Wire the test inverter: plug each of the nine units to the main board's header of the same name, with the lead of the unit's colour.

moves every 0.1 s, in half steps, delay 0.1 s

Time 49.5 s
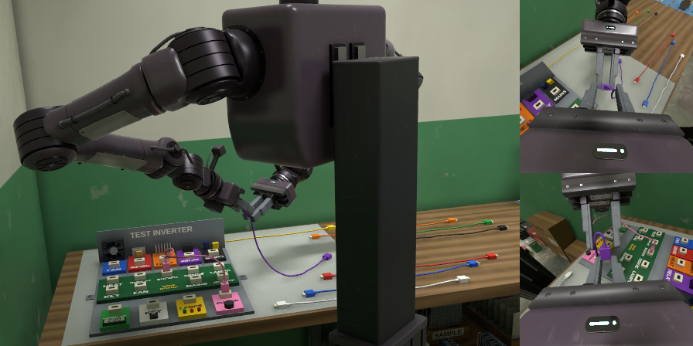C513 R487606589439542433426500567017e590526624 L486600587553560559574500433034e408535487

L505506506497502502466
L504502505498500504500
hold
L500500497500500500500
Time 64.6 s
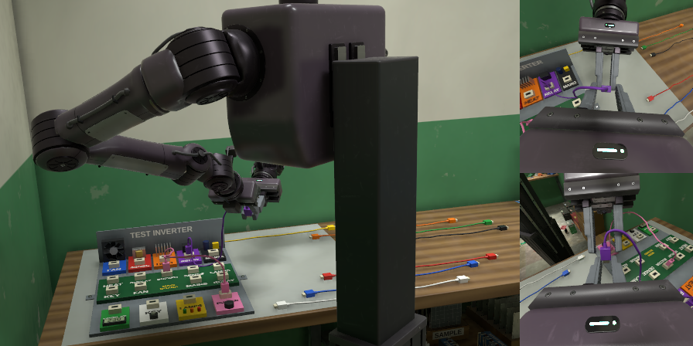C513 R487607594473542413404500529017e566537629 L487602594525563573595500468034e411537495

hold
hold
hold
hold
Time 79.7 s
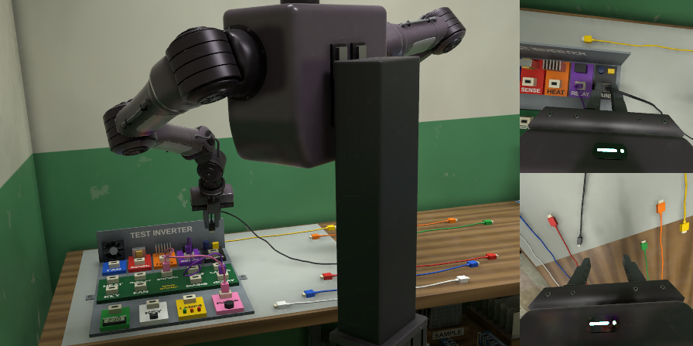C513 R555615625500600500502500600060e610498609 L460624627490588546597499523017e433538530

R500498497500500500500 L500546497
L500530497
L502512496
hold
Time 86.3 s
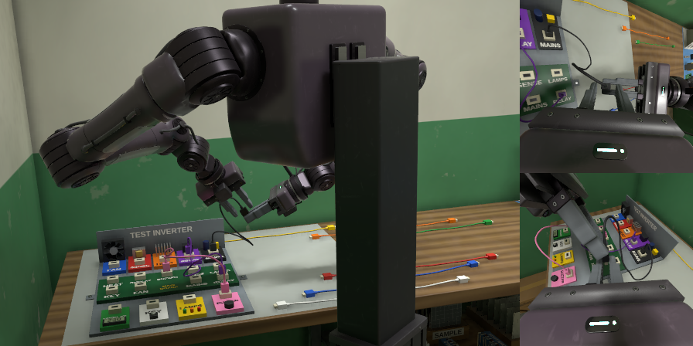C513 R485608593413550503504500600011e592524623 L484602592547577544586450497034e415545496

hold
hold
hold
hold
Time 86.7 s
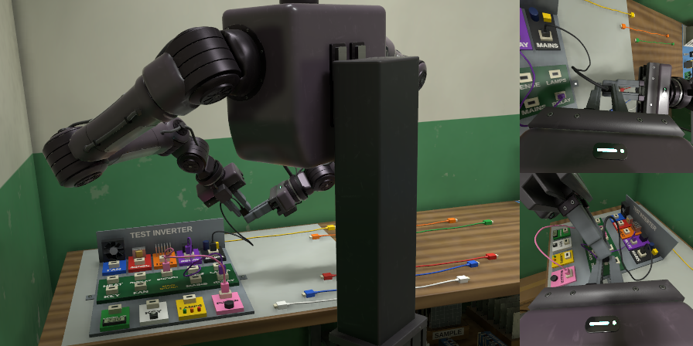C513 R485608593413550503504500600011e592524623 L485603593548577543586449495017e416545498

R500498497500500500519
hold
hold
hold
hold
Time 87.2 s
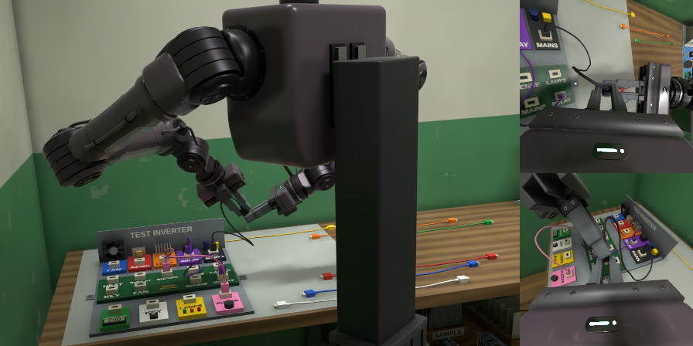C513 R486608593413550503504500600011e592524623 L485603593548577543586449495017e416545498

hold
R505498496 L499496496
R520490497502498499500 L489486489500500503500
R538482496506496498500 L472474481499498506500e483476488
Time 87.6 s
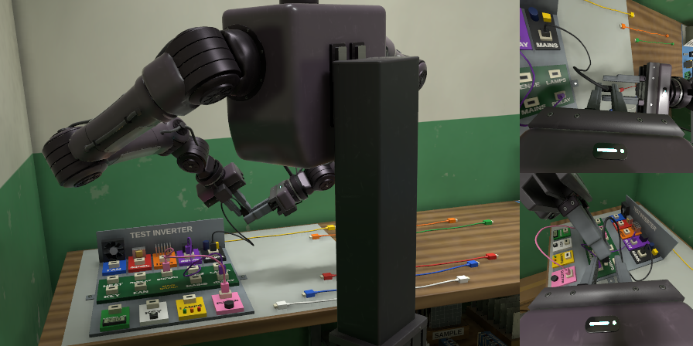C513 R486608593413550503504500600030e593524623 L485603593548576543586449495017e416545498

R541490493521484491500 L448472472498490517500e476464483
R537504491537472486500 L427480469496484531500
R529514492546464481500 L418502470495480539500
R526522495549462479500 L418526473498480542500
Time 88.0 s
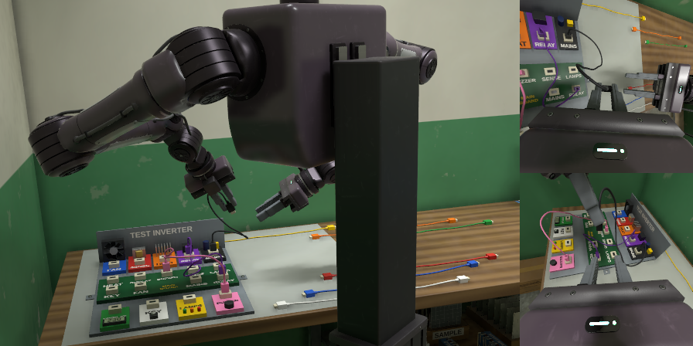C513 R494606592416555501491485598030e598516620 L474598588534583544592461502017e411539494

R525522496551460480500 L422548475498478542500
R526522495549458479500 L433562476500480538500
R528520493548456480500 L454566480501486530500e505514496
R528520493546454481500 L472562487502490519500
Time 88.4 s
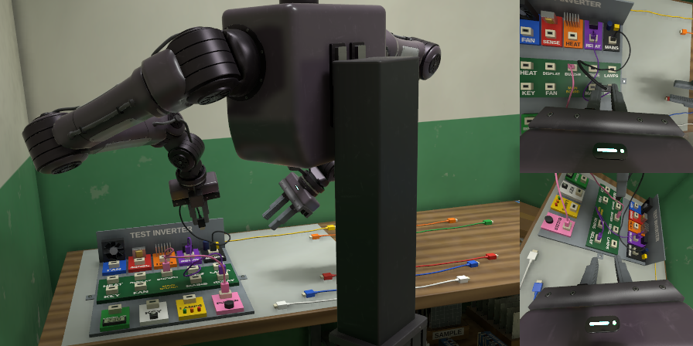C513 R500611591426568500458454578030e600514619 L457607583500589546598491518017e410538491

R526520495545452480500 L487560493502494509500
R526520495541450478500 L493558495500498503500
R526522495539448479500 L498558497
R526522495538446480500 L500556497e508512504
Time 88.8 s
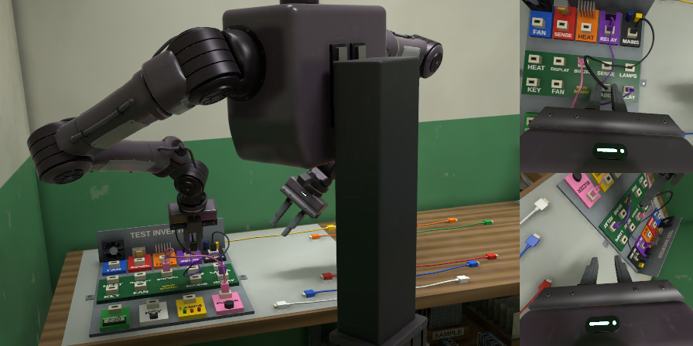C513 R506616591438578500428443538030e601513619 L453621582490588546597500522017e412542490

R528520493537446479500 L503548498e508510507
R529520495535446480500 L502538499e507510505
R528520493531442481500 L500520497
R528520493528442481500 L500504497
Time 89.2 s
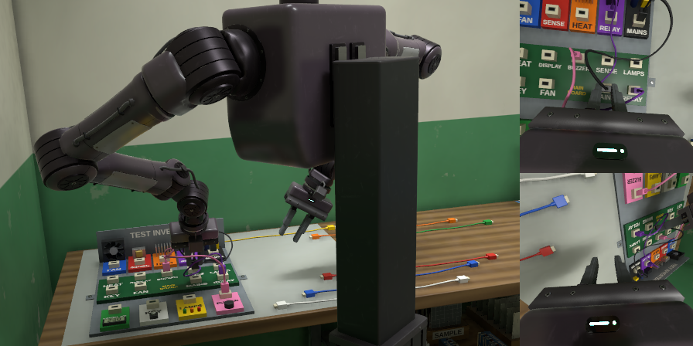C513 R512621590451587500414451488030e600513619 L453633582490588546597500522017e414545491

R523516494522450483500
R519514495517458486500
R515510496514468489500 L500498497
R511506494509478493500
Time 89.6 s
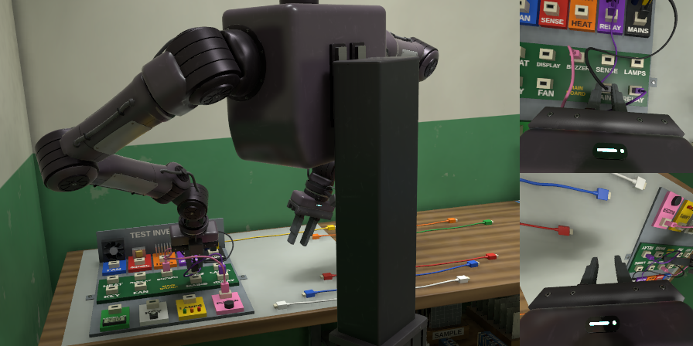C513 R517625589463593499421468447030e598515621 L453633582490588546597500522017e414545491

R505502496505488496500
hold
hold
hold
